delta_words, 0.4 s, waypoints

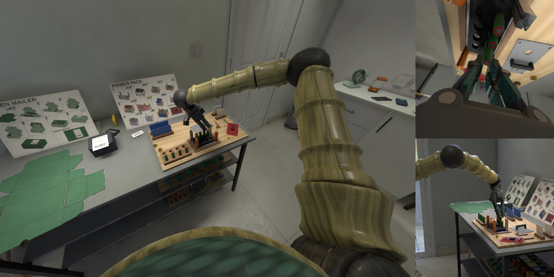R -16 498 660, 44 86 24, -48 0 88, 16. Camera 619, 0 67 74, 100 0 0

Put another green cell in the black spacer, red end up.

R down 3 tipleft 1 close 16
